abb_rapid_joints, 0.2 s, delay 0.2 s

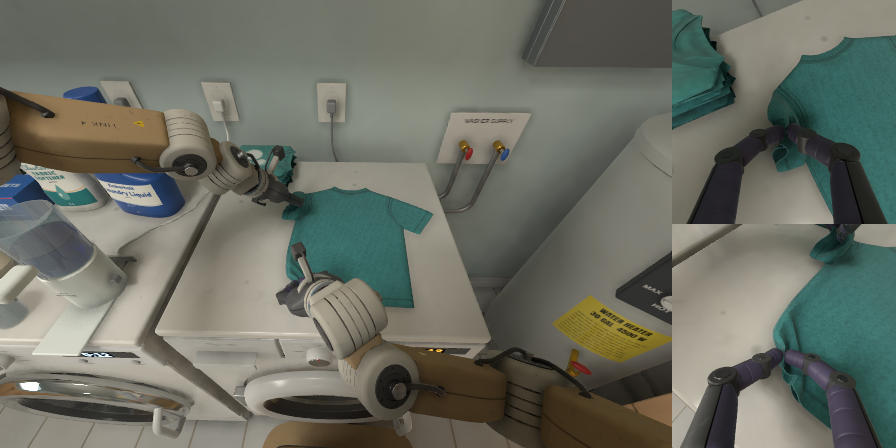R joints 36 -5 -80 107 48 -86 95, 381 90 23, 60 39 -70, 55 -84 0, 0, tips 0 -9 144, 0 8 144. L joints 106 21 -125 84 -29 -9 -142, 599 137 45, 57 -29 -77, -45 -89 0, 0, tips 0 10 145, 0 -6 144. Torso joints 456. Base. Head 3 46. Camera 106 6 477, 69 3 -72, 5 -100 0
T_ROB_R: MoveAbsJ [36.1,-4.8,-79.7,106.6,47.9,-86.5,95.2], vmax, fine, tool0;
T_ROB_R: g_MoveTo 0.0;
T_ROB_R: Set_thumb [0.0,-8.7,144.2];
T_ROB_R: Set_index [0.0,7.7,143.6];
T_ROB_L: MoveAbsJ [105.6,20.7,-125.2,83.8,-29.3,-9.1,-141.7], vmax, fine, tool0;
T_ROB_L: g_MoveTo 0.0;
T_ROB_L: Set_thumb [0.0,10.1,145.3];
T_ROB_L: Set_index [0.0,-6.3,144.3];
Set_torso [456.4];
Set_base [0.0,0.0,0.0];
Set_head [2.9,45.8];

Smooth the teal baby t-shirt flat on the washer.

T_ROB_R: MoveAbsJ [37.6,-3.9,-79.4,108.9,48.0,-88.8,95.4], vmax, fine, tool0;
T_ROB_R: Set_thumb [0.0,1.3,140.5];
T_ROB_R: Set_index [0.0,-3.5,139.1];
T_ROB_L: MoveAbsJ [108.4,16.6,-122.6,82.9,-34.0,-7.8,-137.7], vmax, fine, tool0;
T_ROB_L: Set_thumb [0.0,-1.8,140.4];
T_ROB_L: Set_index [0.0,6.9,138.5];
Set_base [0.1,-0.2,0.0];
